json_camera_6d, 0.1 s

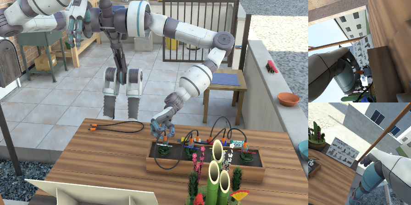R -305 -276 1217, 1 87 49, -19 48 -86, 119, tips 21 -14 152, 30 130 154, 6 130 155. L 53 165 1311, 27 70 -66, 91 3 41, 0, tips 19 -43 132, 27 -69 135, 9 -56 78. Camera 926, -2 -87 -50
{"right": {"position": [-0.305, -0.276, 1.217], "rotation": [0.982, 0.081, -0.170, -0.188, 0.483, -0.855], "gripper": 0.119, "thumb": [0.021, -0.014, 0.152], "index": [0.030, 0.130, 0.154], "middle": [0.006, 0.130, 0.155]}, "left": {"position": [0.053, 0.165, 1.311], "rotation": [-0.308, 0.709, 0.634, 0.914, 0.035, 0.405], "gripper": 0.000, "thumb": [0.019, -0.043, 0.132], "index": [0.027, -0.069, 0.135], "middle": [0.009, -0.056, 0.078]}}

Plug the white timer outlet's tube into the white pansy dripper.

{"right": {"position": [-0.304, -0.274, 1.215], "rotation": [0.982, 0.082, -0.170, -0.188, 0.484, -0.854], "gripper": 0.119, "thumb": [0.021, -0.014, 0.152], "index": [0.030, 0.130, 0.154], "middle": [0.006, 0.130, 0.155]}, "left": {"position": [0.053, 0.178, 1.317], "rotation": [-0.327, 0.705, 0.629, 0.909, 0.052, 0.414], "gripper": 0.000, "thumb": [0.028, -0.071, 0.115], "index": [0.034, -0.042, 0.116], "middle": [0.009, -0.056, 0.078]}}
